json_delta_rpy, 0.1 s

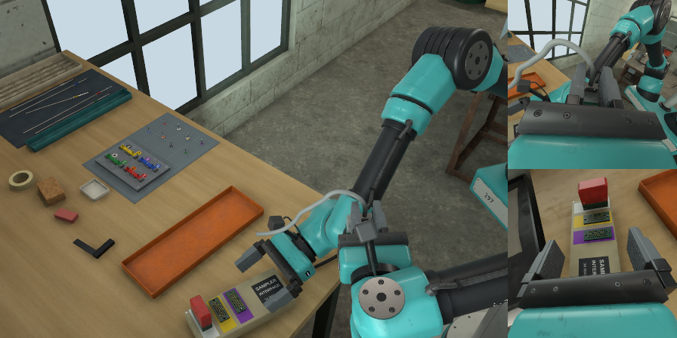R 841 -7 925, 90 23 -38, 25 -97 1, 94. L 695 72 1159, -31 -94 10, -94 32 10, 21. Camera 1007 492 1720, -22 -69 -69, -95 30 0

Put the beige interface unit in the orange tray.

{"right": {"position": {"x": -0.1, "y": 0.9, "z": -7.3}, "rotation": {"roll": 0.1, "pitch": 0.0, "yaw": -0.2}}, "left": {"position": {"x": 0.0, "y": 0.1, "z": 0.0}, "grip": 0.12}}
